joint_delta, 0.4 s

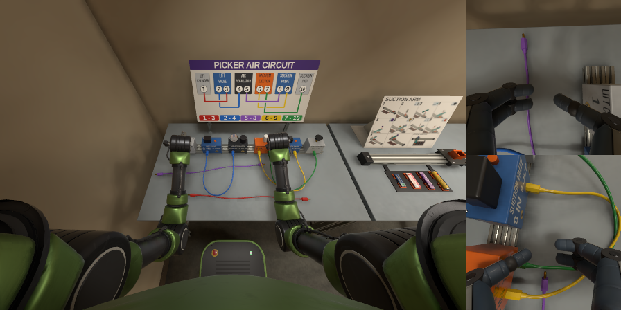R joints -5 10 109 -11 -78 161, 578 -247 75, 4 -37 -93, -97 -25 6, 32, tips 0 -25 129, 12 24 130, -12 24 131. L joints -2 8 111 -15 -81 165, 549 288 75, -4 39 -92, 99 -9 -8, 27, tips 0 23 129, 12 -21 131, -12 -22 130. Torso joints 629. Base. Head 0 56. Camera 105 0 773, 56 0 -83, 0 -100 0

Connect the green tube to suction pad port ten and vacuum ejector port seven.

R473540432447508561502t500497501i500500500m500499500 L535520459490520512499t500500500i500500500m500500500 B499500499
